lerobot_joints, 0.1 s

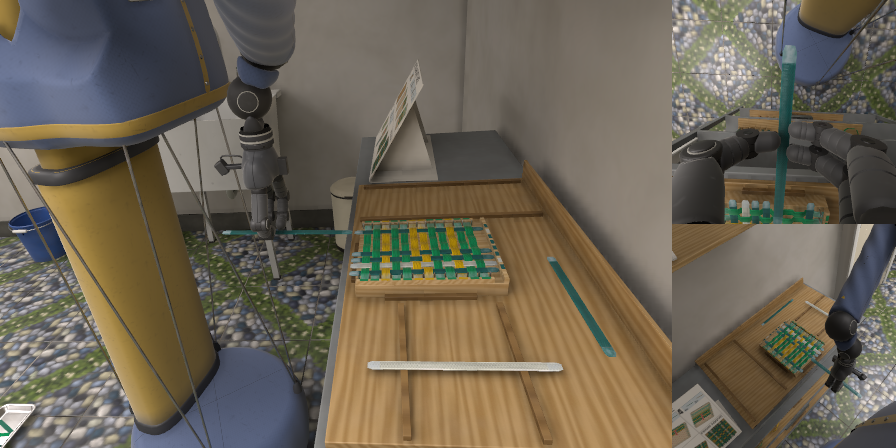R joints 87 25 -120 143 -73 -26 101, 371 -102 82, 0 0 -100, -24 97 0, 7, tips 0 -16 159, 15 14 160, -15 14 161. Torso joints 823. Base. Camera 797 -789 499, -34 82 -46, 94 34 -9
{"j1.pos": 87.3, "j2.pos": 24.8, "j3.pos": -119.5, "j4.pos": 142.8, "j5.pos": -72.7, "j6.pos": -25.6, "j7.pos": 100.8, "grip.pos": 5, "thumb_x.pos": 0.0, "thumb_y.pos": -15.7, "thumb_z.pos": 158.6, "index_x.pos": 15.2, "index_y.pos": 14.3, "index_z.pos": 160.0, "middle_x.pos": -15.2, "middle_y.pos": 14.0, "middle_z.pos": 160.6, "t1.pos": 822.9, "forward.pos": 0.0, "left.pos": 0.0, "turn_left.pos": 0.0}

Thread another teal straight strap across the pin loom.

{"j1.pos": 86.8, "j2.pos": 24.7, "j3.pos": -119.9, "j4.pos": 142.6, "j5.pos": -72.7, "j6.pos": -26.7, "j7.pos": 100.7, "grip.pos": 0, "thumb_x.pos": 0.0, "thumb_y.pos": -11.7, "thumb_z.pos": 156.5, "index_x.pos": 15.2, "index_y.pos": 11.3, "index_z.pos": 158.6, "middle_x.pos": -15.2, "middle_y.pos": 10.3, "middle_z.pos": 159.2, "t1.pos": 822.7, "forward.pos": 0.1, "left.pos": 0.0, "turn_left.pos": 0.0}
